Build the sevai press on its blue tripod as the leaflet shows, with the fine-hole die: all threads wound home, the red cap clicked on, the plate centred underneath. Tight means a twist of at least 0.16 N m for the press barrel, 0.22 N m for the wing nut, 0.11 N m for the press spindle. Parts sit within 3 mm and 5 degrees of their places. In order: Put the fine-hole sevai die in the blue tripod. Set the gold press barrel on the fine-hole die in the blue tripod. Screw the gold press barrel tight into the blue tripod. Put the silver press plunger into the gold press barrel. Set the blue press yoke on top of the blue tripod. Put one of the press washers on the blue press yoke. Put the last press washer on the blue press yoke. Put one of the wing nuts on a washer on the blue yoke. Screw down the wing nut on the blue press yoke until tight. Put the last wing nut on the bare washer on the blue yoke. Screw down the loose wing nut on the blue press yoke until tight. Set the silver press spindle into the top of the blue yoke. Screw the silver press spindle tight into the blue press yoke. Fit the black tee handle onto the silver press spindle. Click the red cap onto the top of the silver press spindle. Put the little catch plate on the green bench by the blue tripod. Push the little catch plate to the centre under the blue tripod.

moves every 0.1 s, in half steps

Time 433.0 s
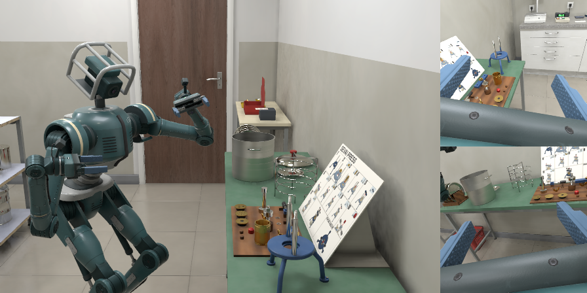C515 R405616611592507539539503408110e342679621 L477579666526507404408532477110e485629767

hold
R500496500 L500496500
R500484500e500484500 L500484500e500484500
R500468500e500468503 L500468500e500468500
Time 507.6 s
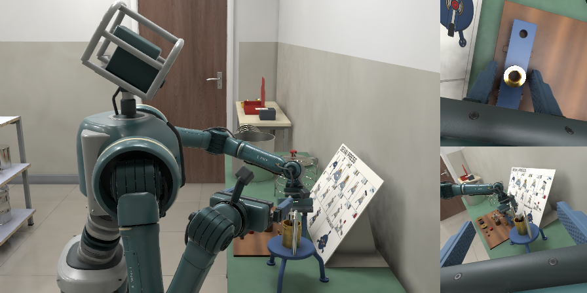C515 R526588464546507588588503453110e472652432 L565667570500593462400500501044e500600626

L500498500500500500460
L502498499500500500460
L502498499500500500462
L500500500
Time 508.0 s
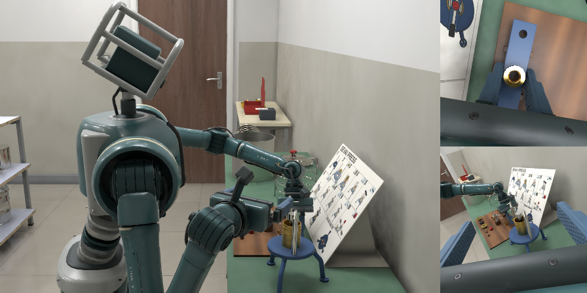C515 R526588464546507588588503453110e472652432 L565667570500593463400500501028e500600626

hold
hold
L500476500
L500450500
L502420499
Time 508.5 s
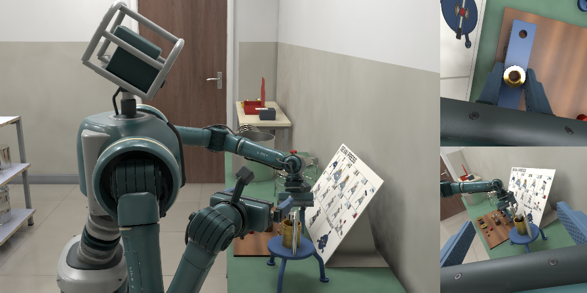C515 R526588464546507588588503453110e472652432 L565660570500593463400500501028e500598627

L500404500
L500396500
L500394497
L495396488
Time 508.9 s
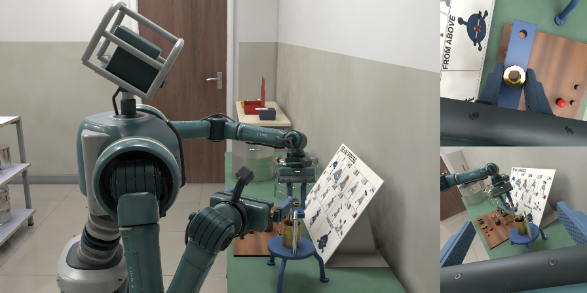C515 R526588464546507588588503453110e472652432 L565639570500593463400500501028e500589629

L492396478
L483398459
L479398442
L472404427e519448476
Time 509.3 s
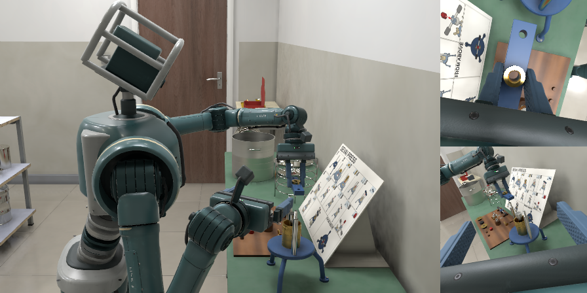C515 R526588464546507588588503453110e472652432 L561617560500593463400500500028e502580627

L468412417
L463426405
L461442396
L459470390
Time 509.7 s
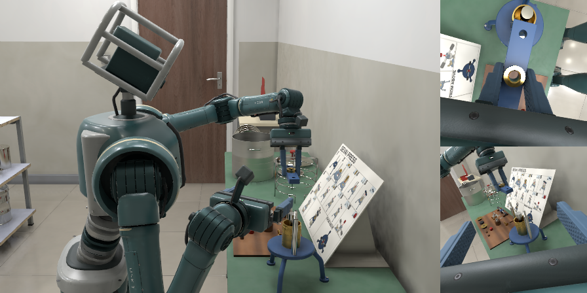C515 R526588464546507588588503453110e472652431 L553604540500593463400500501028e507571619

L458494389
L460514398
L467526412
L479532444
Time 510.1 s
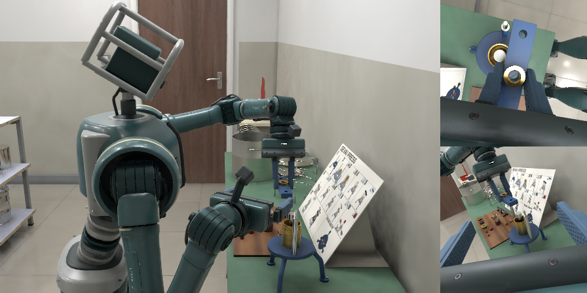C515 R526588464546507588588503453110e472652431 L545607519500593463400500501028e513570608

L491530474
L496518493
hold
L501500502
hold
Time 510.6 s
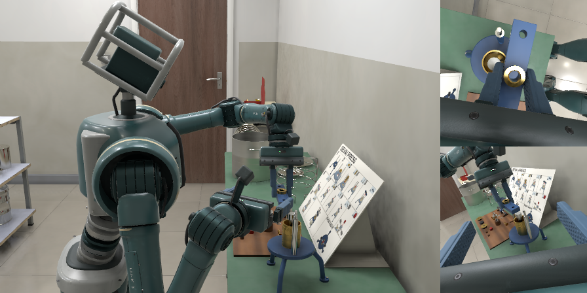C515 R526588464546507588588503453110e472652431 L544611517500593463400500501028e514572606

hold
hold
L503498500
L507500499
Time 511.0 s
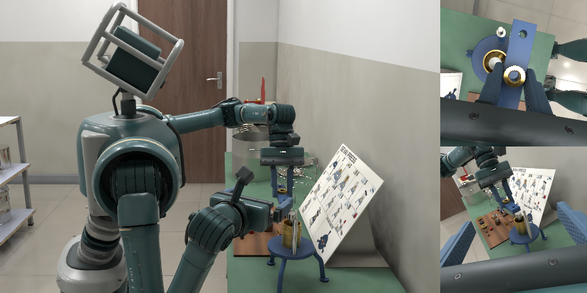C515 R526588464546507588588503453110e472652431 L545611518500593463400500501028e514572606

L509500498
L511502498
L511502498
L511502498
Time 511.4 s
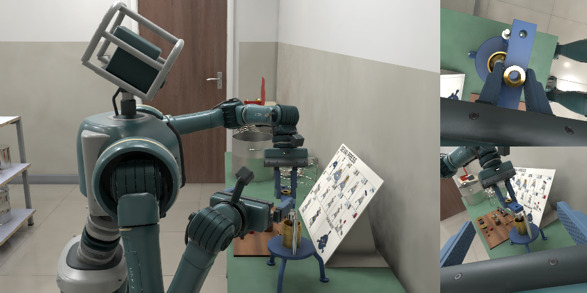C515 R526588464546507588588503453110e472652431 L547612517500593463400500501028e515572605

L510500499
L510500499499500498500
L511502498
L511502498
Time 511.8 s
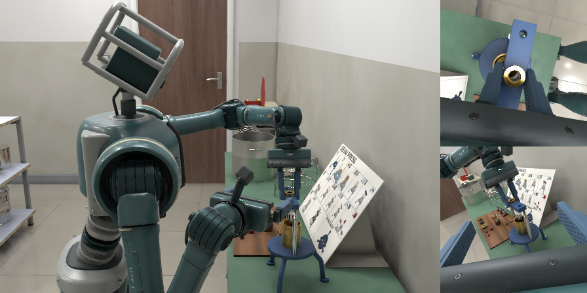C515 R526588464546507588588503453110e472652431 L550612517500593462400501501028e515573604

L510502497
L510502499
L507504499
L504506499
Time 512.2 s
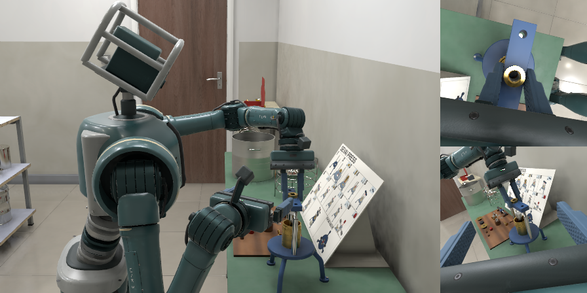C515 R526588464546507588588503453110e472652431 L552613516500593462400501501028e516573603

L504508499
L503510500
L500510500
L500510500
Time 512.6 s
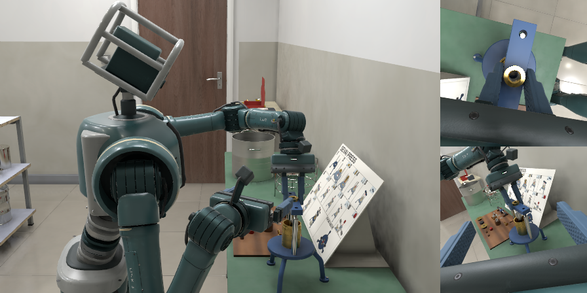C515 R526588464546507588588503453110e472652431 L552616516500593462400501501028e516575603

L500510500
L500510500
L498510501
L498510501
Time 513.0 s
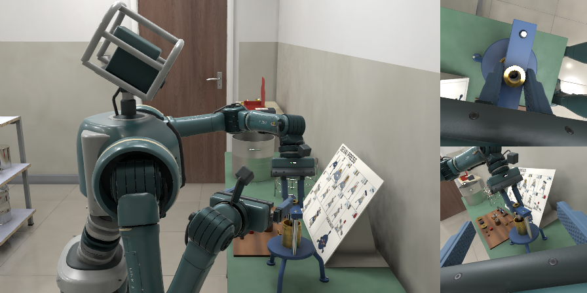C515 R526588464546507588588503453110e472652431 L552618516500593462400501501028e516576603

L500510500
L500510500
L500506500
L500498500
hold
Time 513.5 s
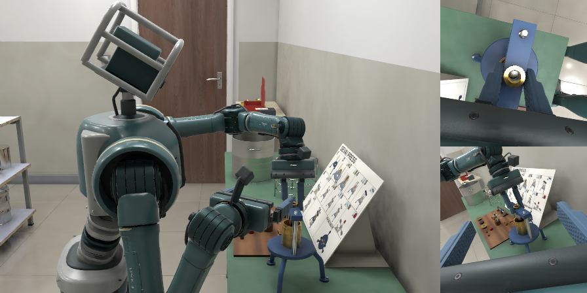C515 R526588464546507588588503453110e472652431 L552620516500593462400501501028e516577603

hold
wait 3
L500500500500500500515
L500500500500500500510
hold
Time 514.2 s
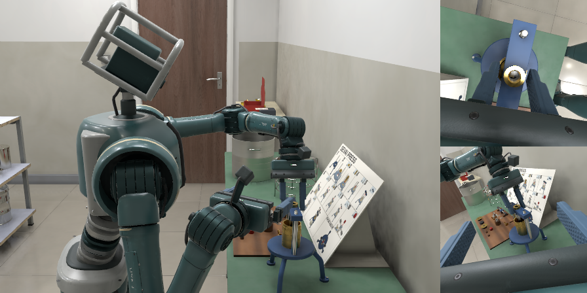C515 R526588464546507588588503453110e472652431 L552619516500593462400501501038e516577603

hold
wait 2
L498478501
L500454506500498500490
L502436524504486499500
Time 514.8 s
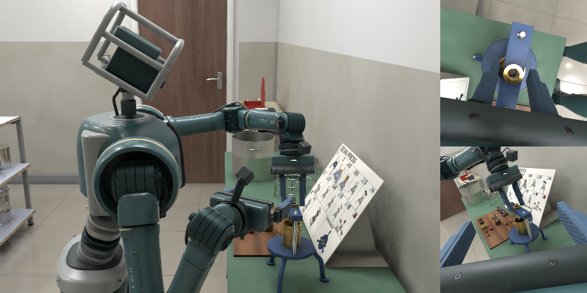C515 R526588464546507588588503453110e472652431 L552615517501593462400501500033e516574603

L507438552510472497500
L510462586515452493500
L512496613517438489500
L513518626515430487500
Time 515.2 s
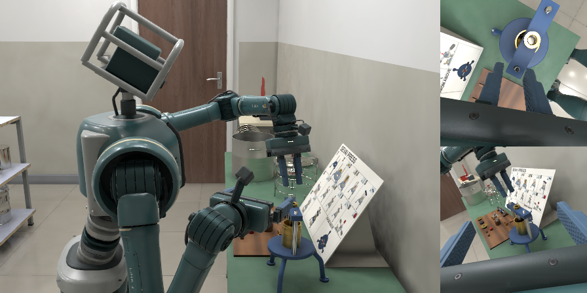C515 R526588464546507588588503453110e472652431 L554607533516595474405507469028e510566613

L513530626511430488500
L510540620505434493500
L508550617502438499500
L504562612500440506500e458520549
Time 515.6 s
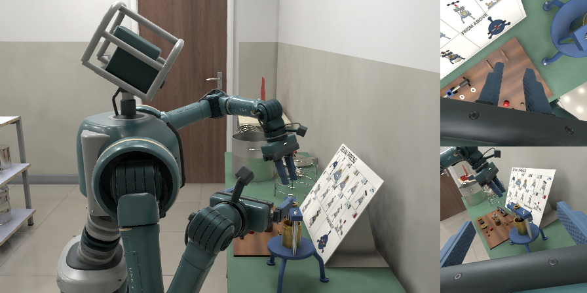C515 R526588464546507588588503453110e472652431 L556615559530595489431514429028e499568628

L502570604496444511500
L499576598494448518500
L500582595494450521500
L499586591495450525500
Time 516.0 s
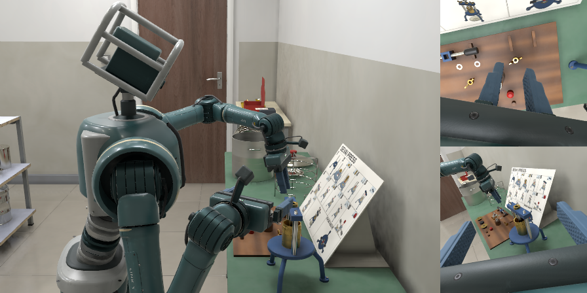C515 R526588464546507588588503453110e472652431 L556631580522598497463505407028e492575636

L498588586495452525500
L496590585500454524500
L495588578500458521500
L497584558501468517500
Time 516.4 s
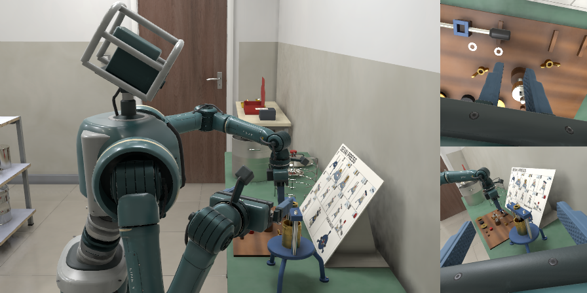C515 R526588464546507588588503453110e472652431 L556650598505600499496499400028e490583638

L498578538501478510500e508522494
L500562518501490504500e509516492
L500542506e508514494
L500522500e505510496
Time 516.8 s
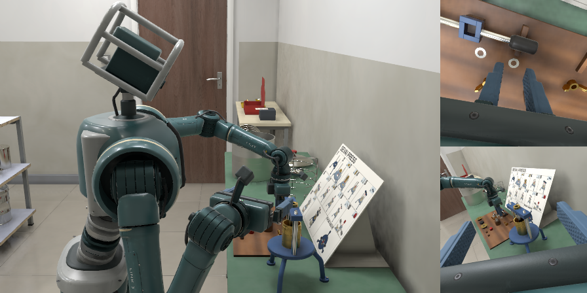C515 R526588464546507588588503453110e472652431 L555663603499600499506499400028e492587636

L500508500502500499500e502506499
hold
hold
hold
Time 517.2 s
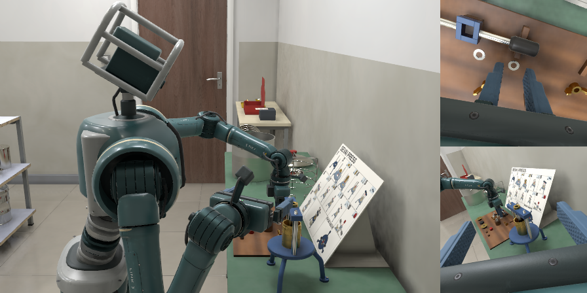C515 R526588464546507588588503453110e472652431 L555664603500600500506500400028e492588636

L502504499
L502508499
L502512499
L500512500
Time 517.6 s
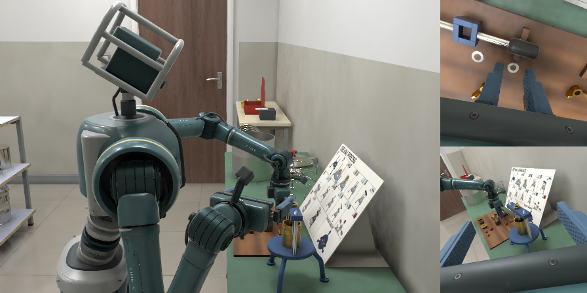C515 R526588464546507588588503453110e472652431 L556666603500600500506500400028e492588636

L500510500
L500508500
L500508500
L500510500
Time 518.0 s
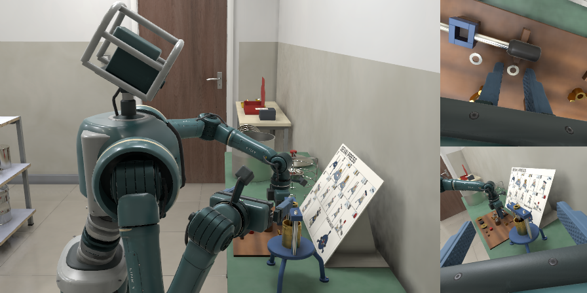C515 R526588464546507588588503453110e472652431 L556668603500600500506500400028e492589636

L500510500
L500510500
hold
L500500500
hold
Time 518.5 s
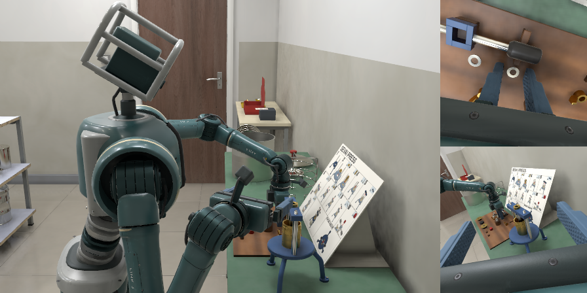C515 R526588464546507588588503453110e472652431 L556669603500600500506500400028e492590636

hold
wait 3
L500500500500500500484
hold
hold
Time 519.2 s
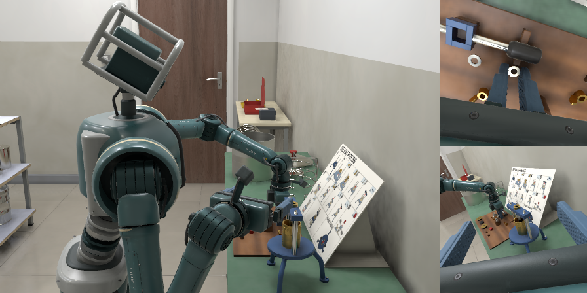C515 R526588464546507588588503453110e472652431 L556669603500600500506500400015e492590636

hold
hold
L500500500500500500496
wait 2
L500476500
L499448496
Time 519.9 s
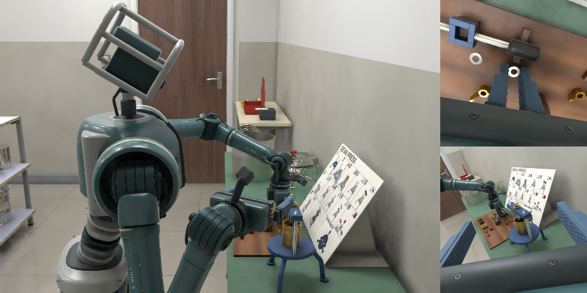C515 R526588464546507588588503453110e472652431 L556666603500600500506500400015e492589636

L499422480500504500500
L496410461500506500500
L495404439500510500500
L492408417500514500500
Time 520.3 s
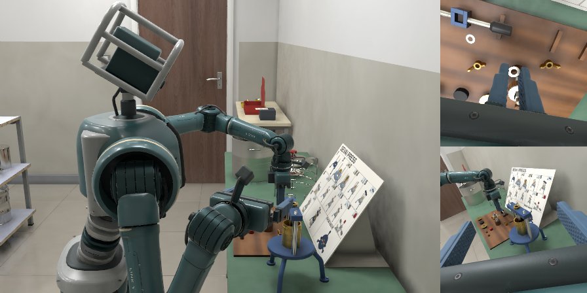C515 R526588464546507588588503453110e472652431 L555647593501600500500500400015e492582636

L492412404500516503500
L491414400500516503500e537454460
Re500500500 L489418398500516500500e539456456
L489422398500518500500e538460452
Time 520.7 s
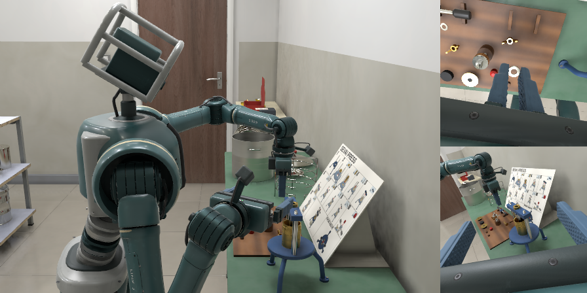C515 R526588464546507588588503453110e473652431 L552629572500600501488501401015e500573628

L490426393498518501500
L490432390498518501500
L490436387500518500500
L490440387500520500500
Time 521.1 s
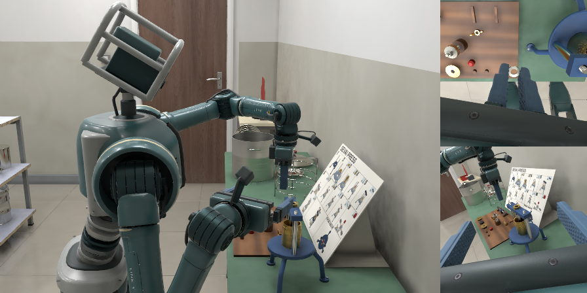C515 R526588464546507588588503453110e472652431 L550615549500600501475501403015e509566614

L490450393499518498500
L490462406499516498500
L492488436500510500500
L496510464498506501500
